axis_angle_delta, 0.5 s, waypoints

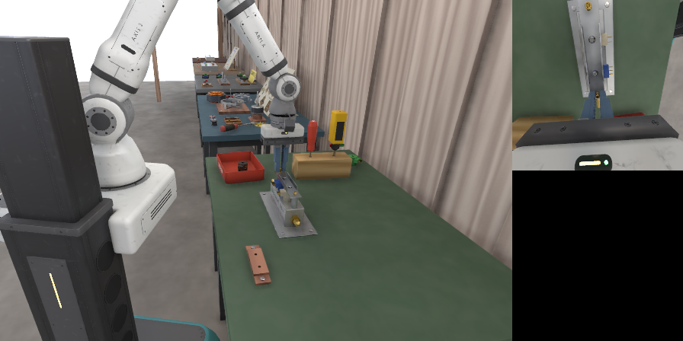R 203 -413 959, -1 0 -100, -32 95 0, 8. Base. Camera -617 -439 1310, 91 11 -41, 12 -99 2

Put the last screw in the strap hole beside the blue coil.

position: 0.2 -0.1 -0.2; rotation: 0.46 -0.12 -0.88 1.1; gripper: 0.0
base: 0.0 0.0 0.0
